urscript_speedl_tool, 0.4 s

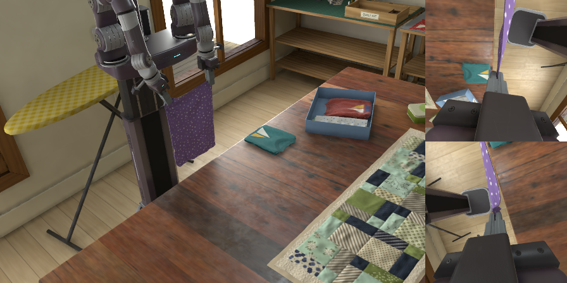R -258 833 1548, 30 93 23, 62 -1 -79, 2. L -80 831 1689, 3 100 2, -62 0 79, 2. Base. Camera 1214, -5 56 83, 100 9 0

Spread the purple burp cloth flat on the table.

speedl(in_tool([-0.005, -0.002, -0.002, 0.00, 0.01, 0.00]), a=5) # right
rq_move(255) # right
speedl(in_tool([0.006, 0.002, -0.001, 0.00, -0.01, 0.00]), a=5) # left
rq_move(253) # left
set_base([-0.001, -0.001, -0.001])
